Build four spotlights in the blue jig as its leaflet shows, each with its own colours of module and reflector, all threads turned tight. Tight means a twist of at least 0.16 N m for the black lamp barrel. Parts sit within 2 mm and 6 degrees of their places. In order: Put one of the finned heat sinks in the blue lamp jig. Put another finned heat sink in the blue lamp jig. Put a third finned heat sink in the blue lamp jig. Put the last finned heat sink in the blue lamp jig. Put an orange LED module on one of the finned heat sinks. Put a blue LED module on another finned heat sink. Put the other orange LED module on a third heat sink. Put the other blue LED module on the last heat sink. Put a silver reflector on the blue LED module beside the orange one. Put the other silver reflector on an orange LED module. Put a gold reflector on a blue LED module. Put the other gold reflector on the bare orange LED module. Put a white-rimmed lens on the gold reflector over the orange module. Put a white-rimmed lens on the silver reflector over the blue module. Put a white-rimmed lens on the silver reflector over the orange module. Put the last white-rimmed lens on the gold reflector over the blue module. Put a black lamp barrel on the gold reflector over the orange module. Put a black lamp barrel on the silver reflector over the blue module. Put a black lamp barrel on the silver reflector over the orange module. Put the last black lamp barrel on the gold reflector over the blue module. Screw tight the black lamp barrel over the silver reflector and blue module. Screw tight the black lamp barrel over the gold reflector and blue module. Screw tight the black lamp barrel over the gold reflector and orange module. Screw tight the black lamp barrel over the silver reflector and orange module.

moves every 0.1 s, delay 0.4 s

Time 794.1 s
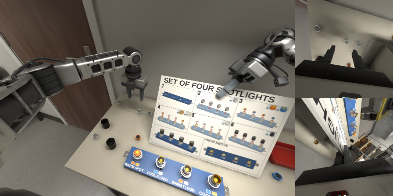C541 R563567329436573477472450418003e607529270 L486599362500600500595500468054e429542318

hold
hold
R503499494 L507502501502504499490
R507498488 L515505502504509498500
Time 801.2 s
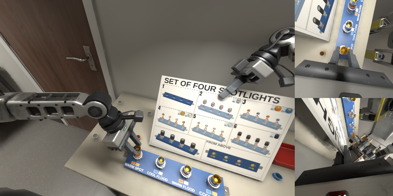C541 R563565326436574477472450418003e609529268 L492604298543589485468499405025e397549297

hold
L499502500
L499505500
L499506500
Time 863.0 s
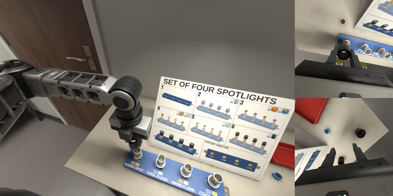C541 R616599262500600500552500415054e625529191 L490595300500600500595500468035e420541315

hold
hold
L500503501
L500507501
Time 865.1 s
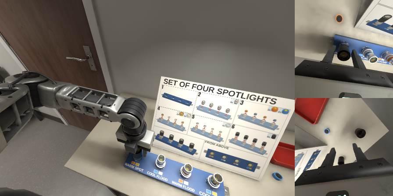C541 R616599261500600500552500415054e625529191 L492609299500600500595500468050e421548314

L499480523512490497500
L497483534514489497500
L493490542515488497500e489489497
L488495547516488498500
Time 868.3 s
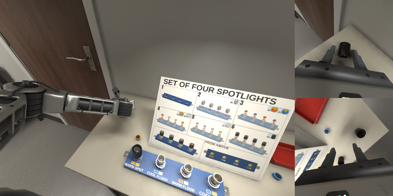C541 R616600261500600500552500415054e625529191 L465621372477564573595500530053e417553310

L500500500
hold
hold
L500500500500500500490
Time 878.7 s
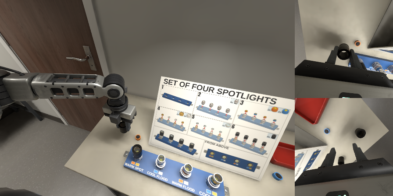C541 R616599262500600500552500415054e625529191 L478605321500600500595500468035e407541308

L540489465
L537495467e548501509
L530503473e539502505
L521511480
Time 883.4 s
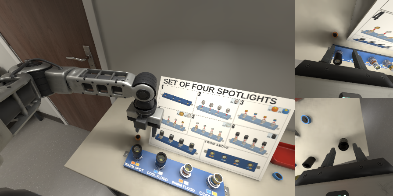C541 R629611248500600500589500455054e621527182 L499599313500600500595500468054e427542318

R499521500
R500517500
R500512500
R500507500
hold
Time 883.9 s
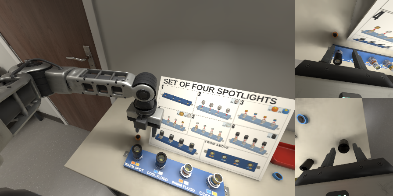C541 R629616248500600500589500455054e622527184 L499599313500600500595500468054e427542318

hold
R500500500500500500475
hold
hold
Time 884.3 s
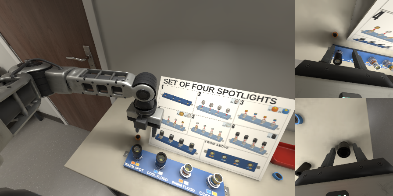C541 R629621248500600500589500455054e623528187 L499599313500600500595500468054e427542318

hold
hold
R500500500500500500492
hold
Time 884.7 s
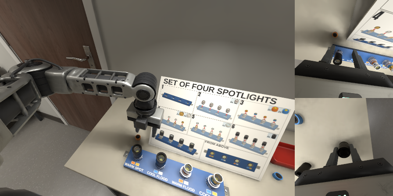C541 R629621248500600500589500455035e623528187 L499599313500600500595500468054e428542318

hold
R497493502
R492486505500499500500
R481485512
R469488518500498500500
R460488522500497500500
R456487523500497500500
R455485523500497500500
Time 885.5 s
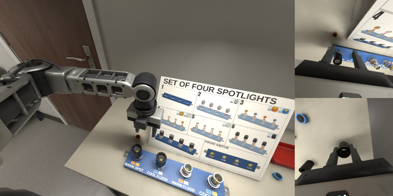C541 R627617249500600500590500456035e623528186 L499599313500600500595500468054e428542318

R455484522500497501500
R455483520500497501500
R455482519
R454482519500498500500e506502544
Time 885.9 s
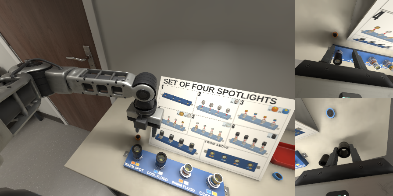C541 R610612259501600500591499459035e625529193 L499599313500600500595500468054e428542318

R453483518e504499549
R453485517500498500500
R453486516
R452487516500499501500
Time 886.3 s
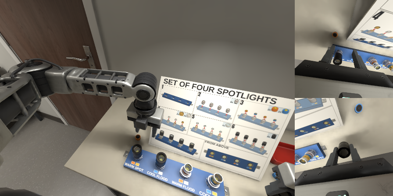C541 R590604267500600500593500463035e629532206 L499599313500600500595500468054e428542318

R451489516500499501500
R450491515e477499560
R451493514500499500500e473498557
R452496513e469500552
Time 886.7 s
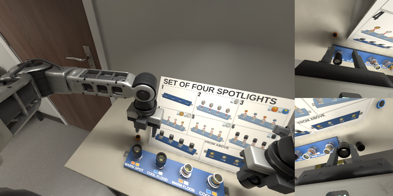C541 R570598275501600500594499465035e628532229 L499599313500600500595500468054e427542318

R455499511501499501500e467503544
R462502508
R472507504500499501500
R484511502
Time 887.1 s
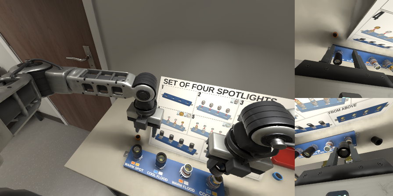C541 R549594281501600500594499466035e619532255 L499599313500600500595500468054e428541318

R494512501
R499508500
hold
R500501500
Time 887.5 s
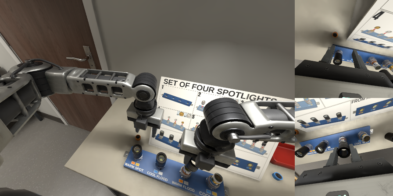C541 R535596284500600500595500467035e607534270 L499599313500600500595500468054e428542318

hold
hold
hold
R500502500
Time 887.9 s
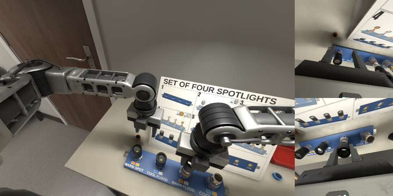C541 R534599284500600500595500467035e605537271 L499599313500600500595500468054e428542318

R500506500
R500511500
R500515500
R500517500
R500516500
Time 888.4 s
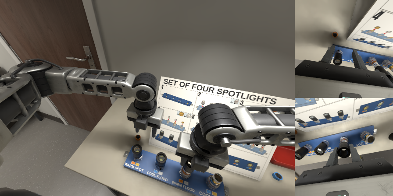C541 R534600284500600500595500467035e605537271 L499599313500600500595500468054e428542318

R500512500
R500509500
hold
hold
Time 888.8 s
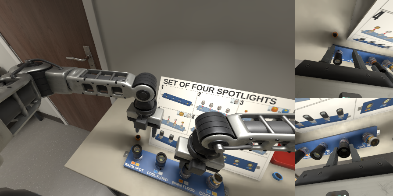C541 R534606284500600500595500468035e605540271 L499599313500600500595500468054e427542318

hold
R500502500500500500515
hold
hold
hold
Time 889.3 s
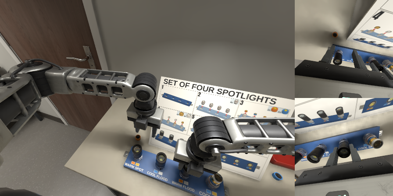C541 R534609284500600500595500468035e604542271 L499599313500600500595500468054e428542318

R500492499
R501478499499500501500
R506469497498500501500
R514468491496500501500
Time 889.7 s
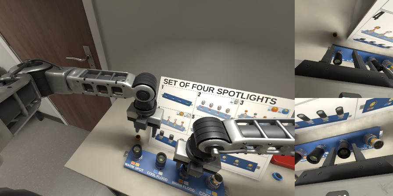C541 R534610284500600500595500468050e604542271 L499599313500600500595500468054e428542318

R525475484495500501504
R537485478494500502500
R544495473494500502500
R547502471495500502500
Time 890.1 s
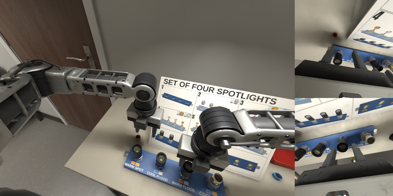C541 R536600283499600498595500468050e606538270 L499599313500600500595500468054e428542317

R546507471495500501500
R546511472495500501500
R546513473495500501500
R546516473496500501500
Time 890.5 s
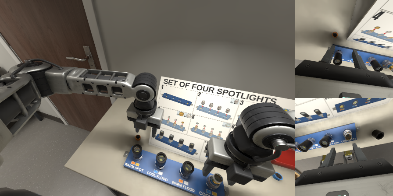C541 R552595273496599490595501467054e619534255 L499599313500600500595500468054e427542318

R541520477497500500500
R534523483498500500500
R524522491498500500500
R513520498
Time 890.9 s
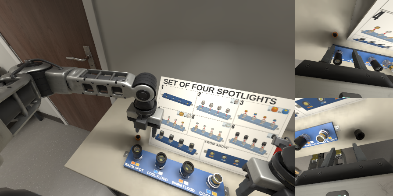C541 R571599261493598483595501467054e629534227 L499599313500600500595500468054e427542318

R505514502
R501507502
hold
hold
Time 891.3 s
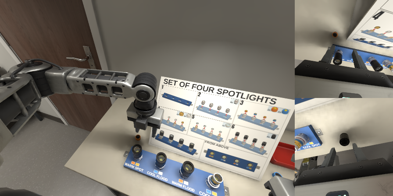C541 R584609255493598480594501467054e629533210 L499599313500600500595500468054e427542318

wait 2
R500509500
R500519499
R500521499
R500517500
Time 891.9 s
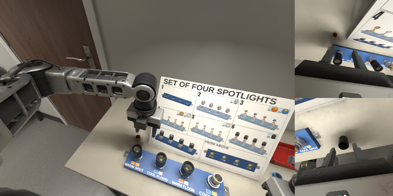C541 R585611255493598480595500467054e629534211 L499599313500600500595500468054e428542318

R500512500e501500505
R500507500
hold
hold
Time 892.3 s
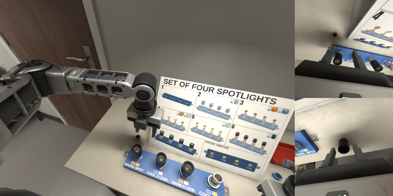C541 R585617255493598480595500467054e629536213 L499599313500600500595500468054e427542318

R500500500500500500475
hold
hold
hold
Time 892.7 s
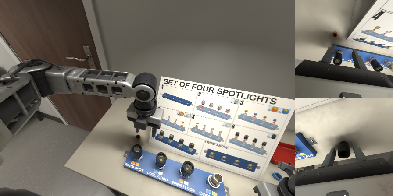C541 R585621255493598480595500467054e629536215 L499599313500600500595500468054e428542318

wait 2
R499488500500500500490
R497474502
R489466508
R480464515
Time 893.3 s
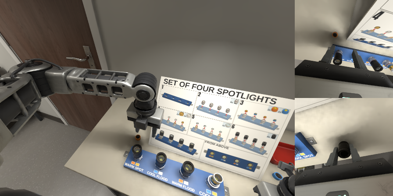C541 R585621255493598480594500467035e629536215 L499599313500600500595500468054e428542318

R472465521
R467469524
R464473526e494495550
R464476526e489493552
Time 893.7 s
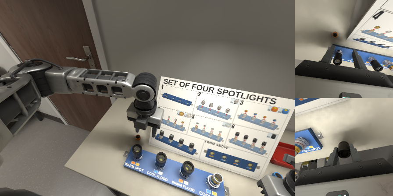C541 R582610258493598481594500467035e629534214 L499599313500600500595500468054e427542318

R467481524
R471488521
R478499516
R486509511
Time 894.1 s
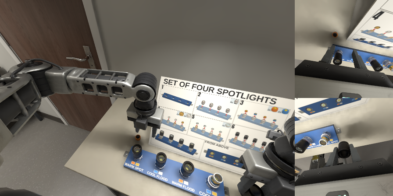C541 R568597268493598480595500467035e628533231 L499599313500600500595500468054e428542318

R493515505
R498515501
R500510500
hold
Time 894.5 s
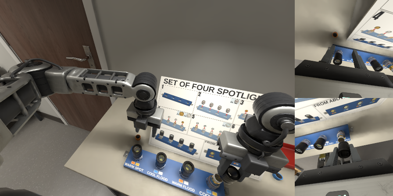C541 R557593276493598480595500467035e622532249 L499599313500600500595500468054e428542318

hold
hold
hold
R500503500
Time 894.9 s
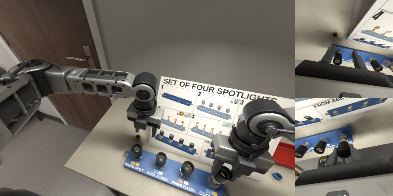C541 R555599277493598480594500467035e621535251 L499599313500600500595500468054e427542318

R500507500
R500512500
R500515500
R500516500
R500516500
R500513500
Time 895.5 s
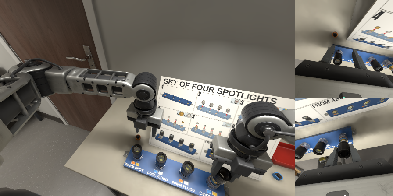C541 R556601277493598480594500467035e621535251 L499599313500600500595500468054e427542318

R500509500
hold
hold
R500502500500500500519 L505498492500495500500
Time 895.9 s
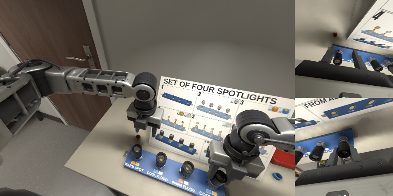C541 R556607277493598480595500467035e620539251 L499599313500600500595500468054e427542318

L511495483500490500500
L516493476500486500500
L518493472500483500500
R500499500502496500500 L519494470500482500500
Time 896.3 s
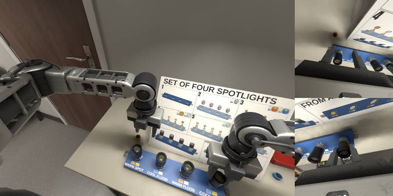C541 R556609277493598480595500467035e620540252 L499599312500600500595500468054e428542318

R501499500504491499500 L518497471500482500500
R501499500505487499500 L516503475499482500500
R500500500506485499500 L513511480499484500500
R500500500506484499500e499496502 L508520488500488500500
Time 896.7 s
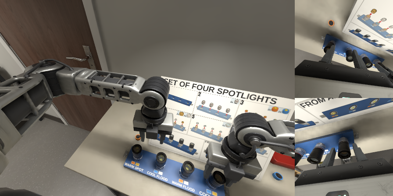C541 R555609277493598480595500468054e620540252 L506596302500600500599500490054e435543319

R500499500507484499500 L503526494500492500500
R500499500507484500500 L500525499
R500500500506485500500 L500519500
R500500500505487500500 L500510500
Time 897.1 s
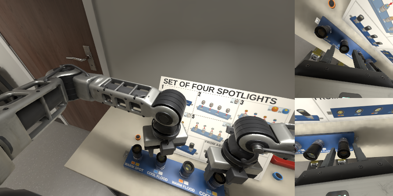C541 R556609277498599487599501487054e620539252 L513599292499600500599501514054e445546319

R499500500504490500500 L500504500
R499500500502494501500
R500500500501496501500
R500500500501498500500
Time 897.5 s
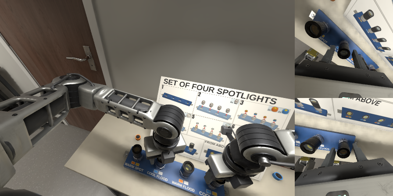C541 R556609277500600496600500510054e620538251 L513608291499600500598501519054e446552318

hold
hold
hold
R500500500500500500472 L500500500500500500472
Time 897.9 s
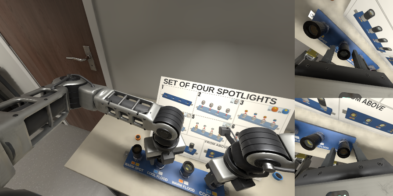C541 R556609277500600500598501519054e621538250 L513609291500600500598501519054e446552318

hold
hold
hold
R500500500500504500500 L500500500500504500500
R500501500500512500500 L500501500500512500500
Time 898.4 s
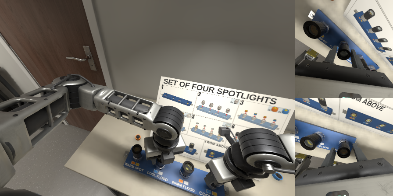C541 R555609277500600500598500519040e621538250 L513609291500600500598500519035e446552318

R500501500500525500500 L500501500500525499500e500490503
R500501500500541500500 L500501500500541499500
R500501500500551501500 L500501500500552500500
R500501500500554501500e501506496 L500501500500556500500
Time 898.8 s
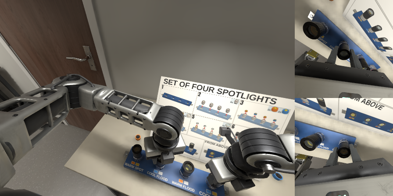C541 R555609277500600500599500515035e621538250 L513609291500600500599500514035e446552318

R500501500500555501500 L500501500500556500500
R500501500500555501500 L500501500500556500500
R500501501500555501500 L500501500500556500500
R499501501500554500500 L500501500500556500500e504489502
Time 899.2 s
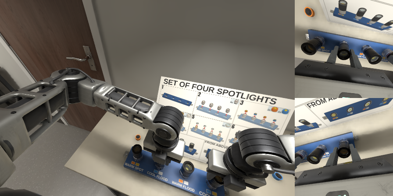C541 R556609277500600500590500455035e621541249 L513609291500600500589500454035e446548319

R499501501500554500500e500504499 L500501500500556500500
R500501501501555500500 L500501500500556500500
R500501501501555501500 L500501500500556500500
R500501501501555500500 L500501500500556500500
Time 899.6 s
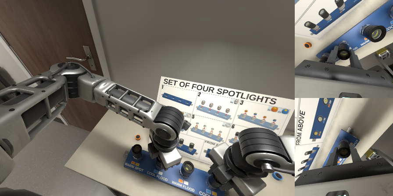C541 R556609276500600499530499405035e621544248 L513609291500600500527500404035e447544320

R500501501501555500500 L500501500500556500500e504489501
R500501501501555500500 L500501501500556500500
R500501502501554500500 L500501501500556500500
R500501502501554500500 L500501501500556500500
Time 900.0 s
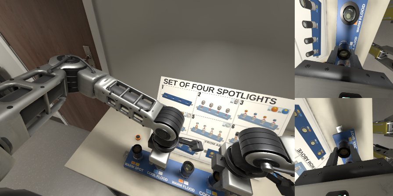C541 R556609276500600499453499412035e621546247 L513609291500600500448500414035e449539321

R500501502500555499500e500507498 L500501501500556500500
R501501502500555499500 L500501501500556500500
R501501502500555499500 L500501501500556500500
R501501501501555500500 L500501501501556500500e505490500
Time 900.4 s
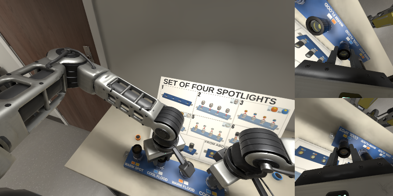C541 R555609276499600499404499472035e621550245 L513609291500600500402500479035e450535321

R501501501501555499500 L500501501501556500500
R501501501500554499500 L500500501500556500500
R501501501500554499500e499507499 L500500501500555500500
R501501501500555500500 L500500501501556500500
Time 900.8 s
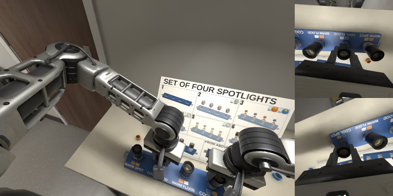C541 R555609276499600499413500550035e620553244 L513609291500600499418501558035e451532322

R501501501500543500500 L500500501501544500500
R501501501500522500500 L500500501500522500500
R501501500500506499513 L500500501500506500513
hold
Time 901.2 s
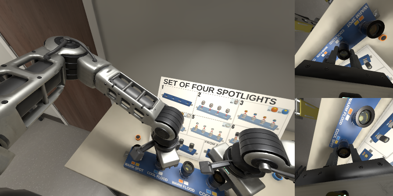C541 R555609276500600500475500597035e619556243 L513609291500600499486501599035e452528321

R500500500
hold
R500500500500487500500 L500500499500488500500e501498500
R500500500500466500500 L500500499500466500500
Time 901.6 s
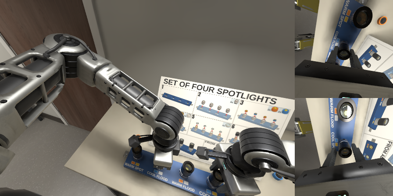C541 R556609277500600500504500600048e619558242 L513609291500600499516501599047e453527321

R500500500500451500500 L500500500500450500500
R499500500500445501500 L500501500500445500500
R500500500500444501500 L500501500500444500500
R501500500500444500500e503489504 L501500500500444500500e499505500
